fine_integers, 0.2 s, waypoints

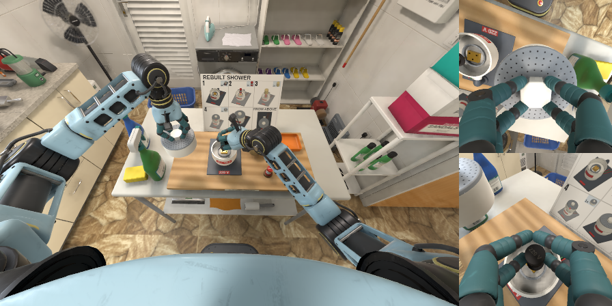R 529 29 215, 55 57 -60, 72 -70 0, 0, tips 19 -10 127, 19 4 124, -19 16 130, -19 -17 130. L 495 198 273, 0 0 -100, -31 95 0, 21, tips 19 19 130, 19 -19 130, -19 -17 129, -19 17 130. Base. Head 1 56. Camera 125 3 702, 56 1 -83, 2 -100 0
52855,2925,21548,-23392,-9908,-11606,0,1858,-964,12694,1857,393,12440,-1857,1635,13015,-1857,-1735,13017,49516,19772,27344,4929,-31007,6,2097,1897,1867,12989,1857,-1850,13003,-1857,-1673,12950,-1857,1726,12967,0,0,0,155,9772

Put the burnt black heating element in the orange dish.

54278,-1405,21482,-23923,-9162,-11849,2261,1858,-2051,13018,1857,1869,12975,-1857,1503,13008,-1857,-1510,13011,49510,19765,27376,4929,-31009,4,593,1760,-315,12002,2257,1850,10603,-1457,1611,10865,-1457,-1773,10767,-12,18,0,147,9771
